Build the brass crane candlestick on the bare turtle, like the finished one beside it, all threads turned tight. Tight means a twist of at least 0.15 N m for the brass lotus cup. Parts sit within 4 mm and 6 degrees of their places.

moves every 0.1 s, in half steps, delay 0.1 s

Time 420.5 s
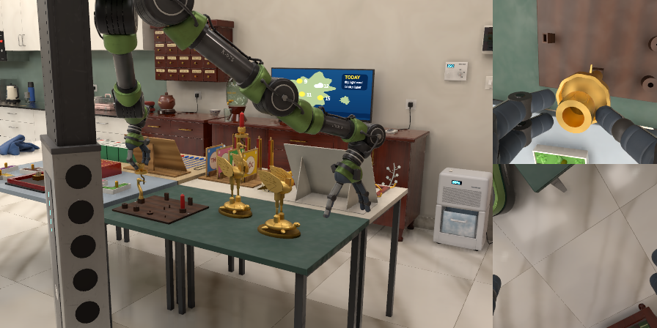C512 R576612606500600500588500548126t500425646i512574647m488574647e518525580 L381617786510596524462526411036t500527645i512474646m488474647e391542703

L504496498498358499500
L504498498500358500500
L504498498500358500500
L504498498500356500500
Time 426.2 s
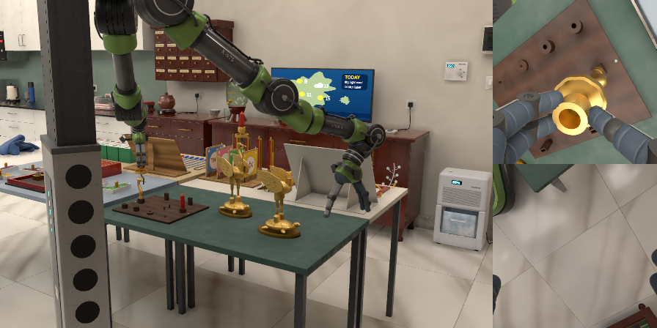C512 R576612606500600500588500548126t500425646i512574647m488574647e518525580 L380617787508597475469526591020t500518644i512482646m488480646e391545700

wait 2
L499496497500496500500t500488496i500510497m500511497
L498496496500488500500t500499500i500501500m500501500
L498496496500466500500t500501500i500499500m500499500
L497498493500440500500t500502500i500497500m500497500
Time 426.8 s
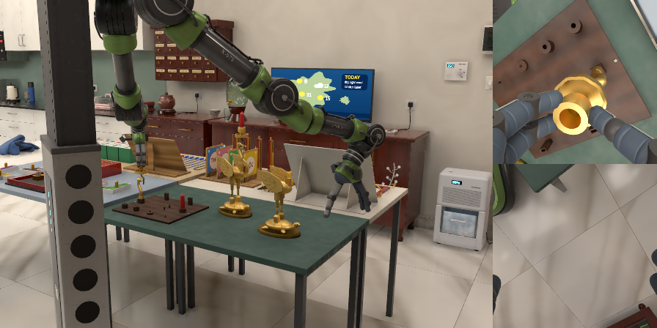C512 R576612606500600500588500548126t500425646i512574647m488574647e518525580 L380617787510597476463526589024t500520644i512480646m488479647e391545700

L497498493500406500500t500503500i500497500m500497500
L496498492500382500500i500497500m500497500
L496498492500366500500
L497498493500358500500t500501499
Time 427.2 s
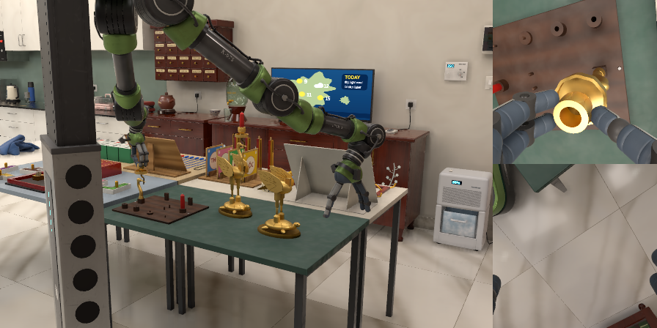C512 R576612606500600500588500548126t500425646i512574647m488574647e518525580 L380617786521596483425527560030t500523645i512477646m488476647e392545700

L497498493499356502500
L499496494499356502500
L499496494499358502500i500499499
L499496494501358503500t500501501i500498500m500499500
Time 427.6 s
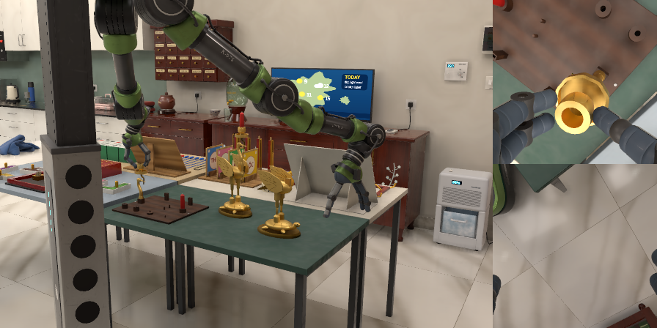C512 R576612606500600500588500548126t500425646i512574647m488574647e518525580 L380617786526596506407526476031t500524644i512476646m488475647e392543702

L500498493500356500500
L502498494500356500500
L502498494500356500500
L503498495500358500500
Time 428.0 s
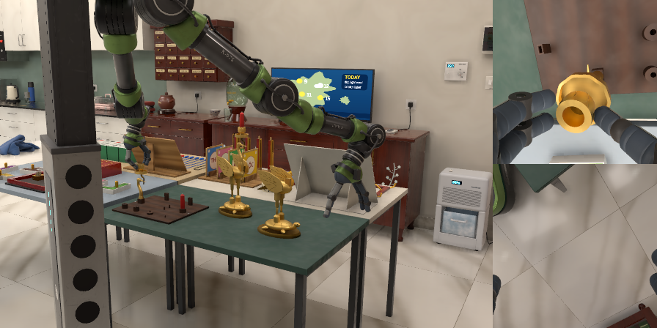C512 R576612606500600500588500548126t500425646i512574647m488574647e518525580 L381617786513596523454527415034t500525645i512475646m488474647e391542703

L503498495498358499500
L503498495498358499500
L502496497498356499500
L503496499500356500500
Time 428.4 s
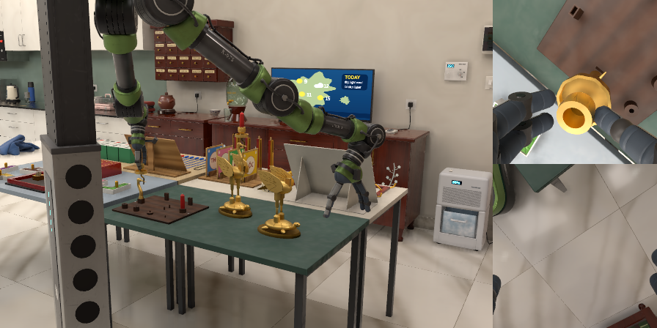C512 R576612606500600500588500548126t500425646i512574647m488574647e518525580 L381617786494596526520526406034t500525645i512475646m488474647e391542704

L503498499500356500500
L503498499501356498500
L503498499501356498500
L502496501501356498500
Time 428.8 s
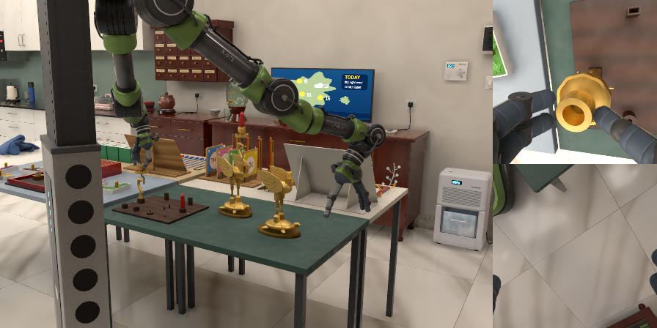C512 R576612606500600500588500548126t500425646i512574647m488574647e518525580 L381617786477596513583527451034t500525645i512475646m488474647e390543703

L499496502501358498500
L499498502501358498500
L497498501501358498500
L497498501501356498500
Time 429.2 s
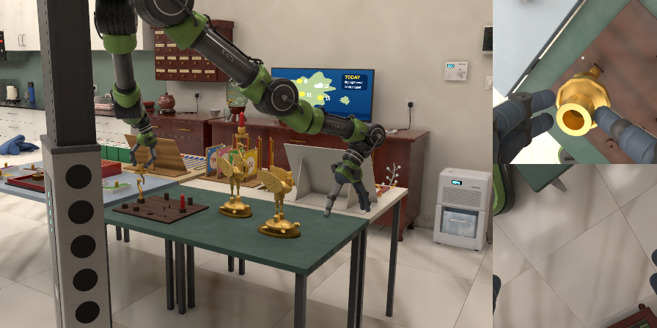C512 R576612606500600500588500548126t500425646i512574647m488574647e518525580 L381617787475596490589526537034t500525645i512475646m488474647e390544701

L497498501501356498500t500501500
L497498501501360498500
L497498501502376501500t500502501
L497498501502398501500i500499500
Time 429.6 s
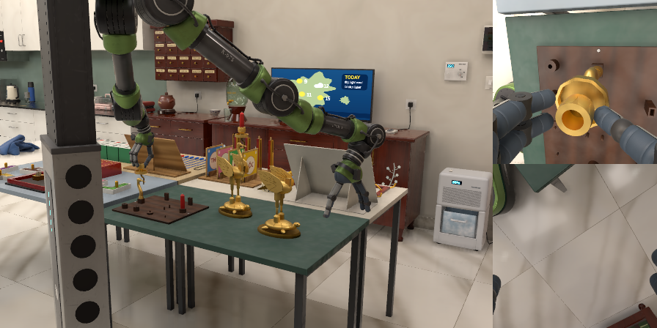C512 R576612606500600500588500548126t500425646i512574647m488574647e518525580 L381617787490596475536526589035t500526645i512475646m488474647e391545700

L498498499502434501500
hold
L499498497500488500500
hold
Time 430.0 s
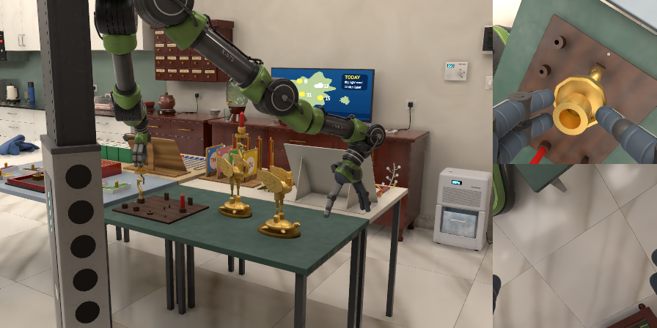C512 R576612606500600500588500548126t500425646i512574647m488574647e518525580 L381617787497597474509526596036t500527646i512474646m488474647e391545699

hold
hold
L501496496500504500500t500491500i500508500m500509500
L502496497501512498500t500488500i500512500m500512500
L502498497501534498500t500497499i500501500m500502499
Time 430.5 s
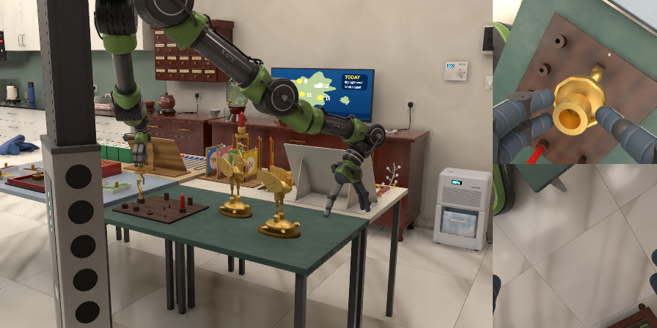C512 R576612606500600500588500548126t500425646i512574647m488574647e518525580 L381617787497597474509526596028t500523646i512478647m488478647e391545699

L502498497500560500500t500494497i500503498m500505497
L503498495500594500500t500486493i500509496m500512495
L503498495500618500500t500479490i500516494m500518493
L503496495500634500500i500516494
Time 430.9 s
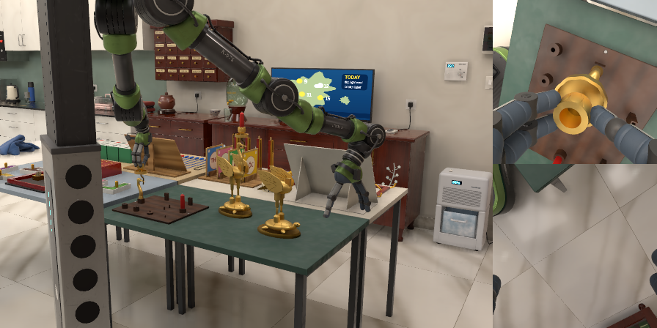C512 R576612606500600500588500548126t500425646i512574647m488574647e518525580 L381617787488596476543526586022t500519644i512480646m488480646e391545700

L502496494501642498500t500480491i500517494m500519493
L502494494501644498500
L500494493501644498500t500479491i500518493m500520492
L500496493500644500500t500478490i500519493m500521492
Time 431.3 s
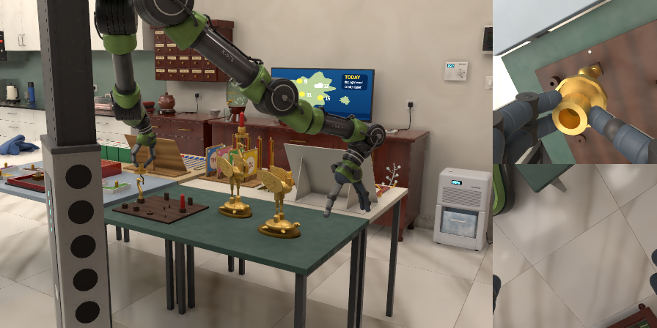C512 R576612606500600500588500548126t500425646i512574647m488574647e518526580 L381617786474597495595526519021t500518643i512481646m488481646e390544701

L499496494500644500500
L499496494498644499500
L497496493498642499500
L497496493498642499500
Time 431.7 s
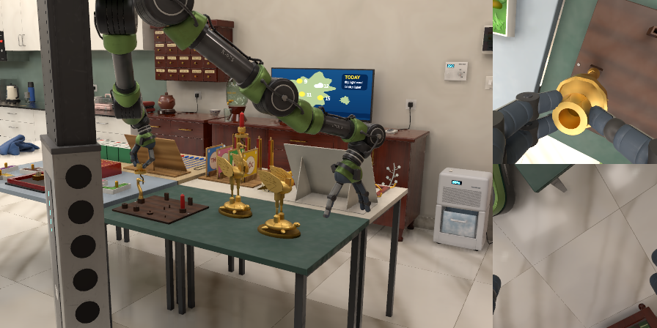C512 R576612606500600500588500548126t500425646i512574647m488574647e518525580 L381617786477597513584526452021t500518643i512481646m488481646e390542703

L496496495500642500500
L496496495500644500500
L496496495500644500500
L495496497500644500500
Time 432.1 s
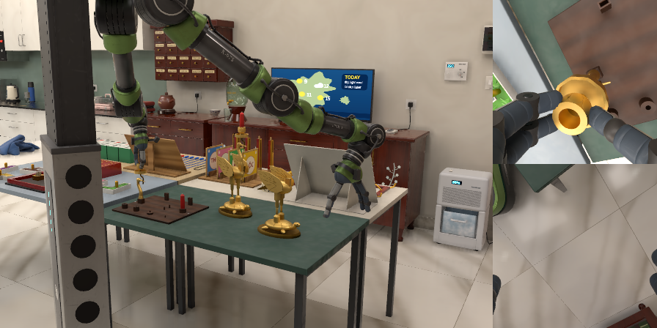C512 R576612606500600500588500548126t500425646i512574647m488574647e518525580 L380617786494597525522526406021t500518643i512481646m488481646e390542704

L497496498500642500500
L496496499502642501500
L497496498502644501500
L496496499502644501500
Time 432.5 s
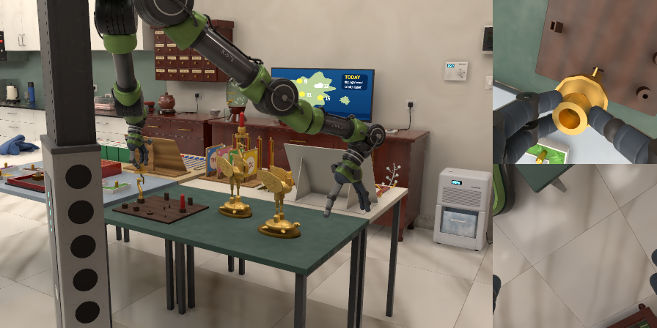C512 R576612607500600500588500548126t500425646i512574647m488574647e518525580 L380617786515596522447526419021t500518643i512481646m488481646e391542703

L497496501501644503500
L497496501501644503500
L499496502502644501500
L499496502500644500500
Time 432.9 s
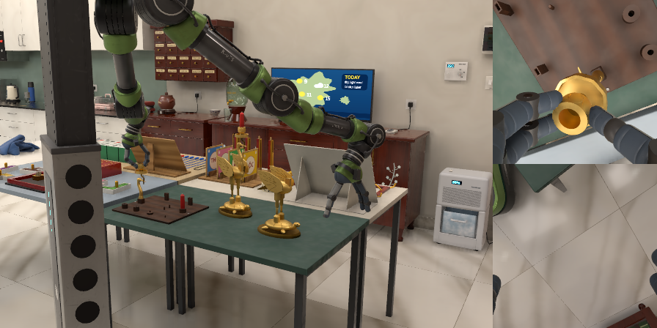C512 R576612607500600500588500548126t500425646i512574647m488574647e518525580 L380617787526597501404526494021t500518643i512481646m488481646e392543702

L500496500500642500500
L500496500502642501500
L502496501503640499500
L502496501503626499500
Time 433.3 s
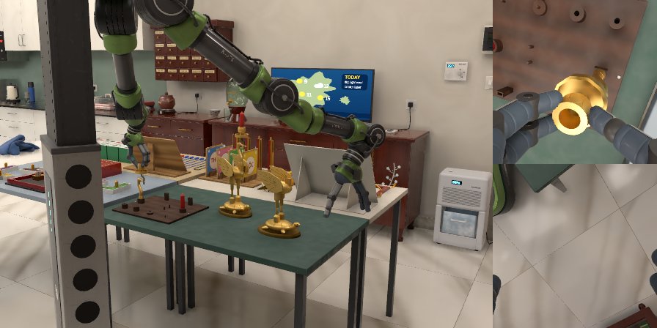C512 R576612607500600500588500548126t500425646i512574647m488574647e518525580 L381617787520596484424526559021t500518643i512481646m488481646e392545700

L500496500502604501500
L498496499502566501500
L498496499500534500500
hold
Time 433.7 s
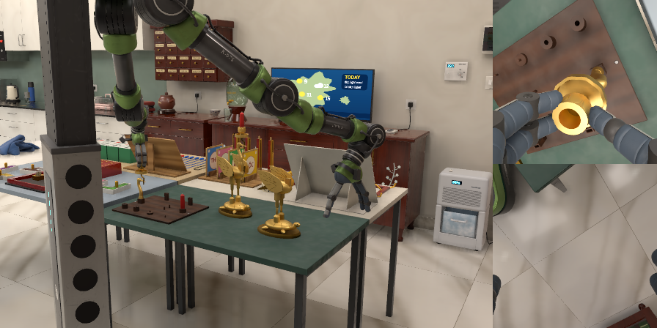C512 R576612606500600500588500548126t500425646i512574647m488574647e518525580 L381617787508597476466526591021t500518643i512481646m488481646e391545699

L499496497
hold
Lt500479491i500519492m500521491
L498496496500498500500t500489496i500510496m500511496
L498496496500494500500t500499500i500500501m500501500
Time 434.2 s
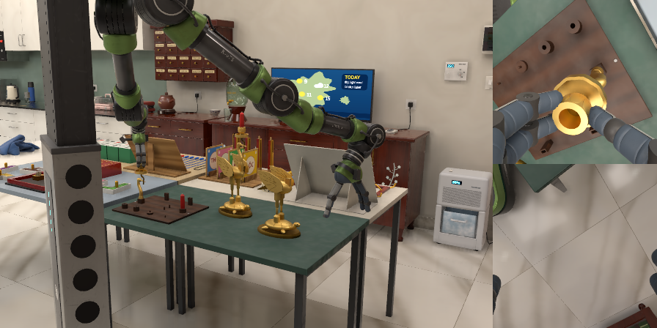C512 R576612606500600500588500548126t500425646i512574647m488574647e518525580 L380617787508597475468526591022t500519644i512481646m488481646e391545700

L498496496501478498500t500501500i500498500m500498500
L499496494501454498500t500502500i500497500m500497500
L497496493500422500500t500503500i500497500m500497500
L496498492500392500500i500498500
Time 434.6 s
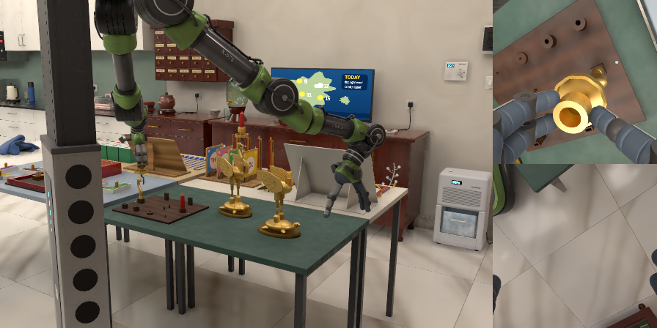C512 R576612606500600500588500548126t500425646i512574647m488574647e518525580 L380617787516597479444526578028t500522644i512478646m488477646e391545699

L495498494500372500500
L495498494500362500500
L497498493499358502500
L499498494499356502500t500501500i500498500m500498500
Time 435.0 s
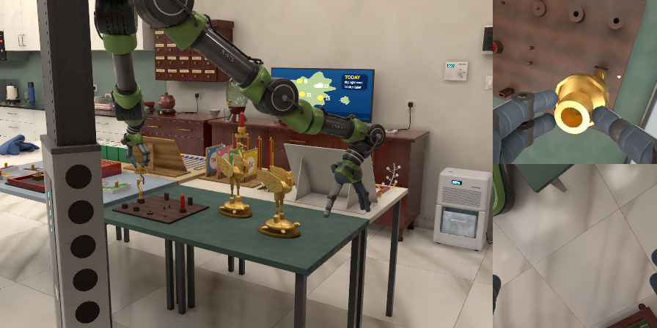C512 R576612606500600500588500548126t500425646i512574647m488574647e518525580 L380617786526596493407527525030t500523644i512477646m488476647e392544700

L499498494499356502500
L499496494499356502500
L500496493499358502500
L501498491499358502500
